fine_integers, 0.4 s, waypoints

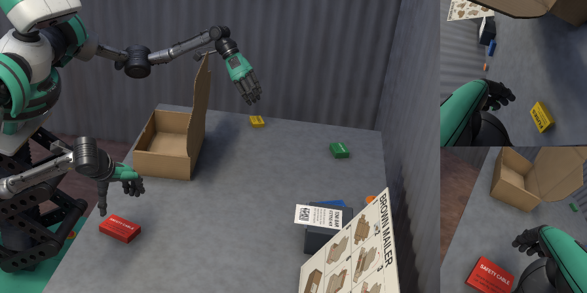R 480 -369 877, -1 1 -100, 32 95 1, 82, tips 15 -2 125, 21 96 126, 4 95 125, -13 96 122, -28 96 106. L 708 280 881, 47 18 -87, -34 94 1, 81, tips 15 1 124, 21 -94 125, 4 -95 126, -13 -96 122, -28 -96 107. Base. Camera 899 -1416 1727, -14 84 -53, 98 18 4
48011,-36941,87680,-5063,-30924,-180,8217,1502,-187,12457,2063,9577,12586,418,9482,12511,-1253,9580,12175,-2798,9632,10648,70825,27971,88129,-4518,25832,1313,8117,1503,128,12425,2081,-9433,12542,395,-9545,12554,-1294,-9553,12182,-2791,-9625,10651,0,0,0

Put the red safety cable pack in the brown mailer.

48227,-37045,80646,-5231,-30865,-211,7631,1504,-28,12396,2064,9395,12586,419,9349,12511,-1256,9434,12179,-2794,9566,10685,74864,26403,82496,-4881,25765,1494,7926,1535,62,12479,2081,-9333,12542,395,-9436,12554,-1297,-9488,12185,-2790,-9561,10687,-22,0,0
